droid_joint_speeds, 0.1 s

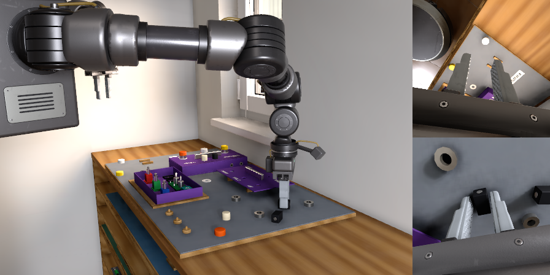R joints 87 40 -114 78 -65 3 2, 565 -379 31, 0 0 -100, -80 -60 0, 26. L joints 130 51 -127 119 -75 19 70, 450 375 263, 0 0 -100, 99 14 0, 30. Torso joints 758. Base. Camera -222 -1069 420, 61 77 -21, 78 -62 -4

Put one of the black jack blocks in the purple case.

[0.00, 0.00, 0.00, 0.00, 0.00, 0.00, 0.00, 1.00, 0.00, 0.00, 0.00, 0.00, 0.00, 0.00, 0.00, 0.73, 0.000, 0.000, 0.000, 0.00]
